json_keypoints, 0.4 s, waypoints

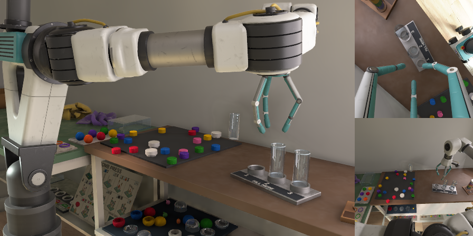R 553 -346 149, 3 0 -100, -39 92 -1, 55, tips 0 -34 199, 29 17 199, -29 17 199. Base. Camera -294 -916 388, 64 73 -21, 75 -66 0
{"arm": {"points": [548.7, -346.8, 268.6, 567.5, -381.1, 149.1, 538.1, -311.9, 148.3], "thumb": [0.0, -33.9, 199.3], "index": [29.4, 17.3, 199.5], "middle": [-29.4, 17.0, 199.2]}, "base": [0.0, 0.0, 0.000]}

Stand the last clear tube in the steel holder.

{"arm": {"points": [623.0, -205.0, 267.4, 662.9, -236.1, 152.2, 625.9, -170.7, 146.4], "thumb": [0.0, -34.2, 199.3], "index": [29.5, 17.3, 199.4], "middle": [-29.4, 17.4, 199.2]}, "base": [0.2, 0.1, 0.000]}
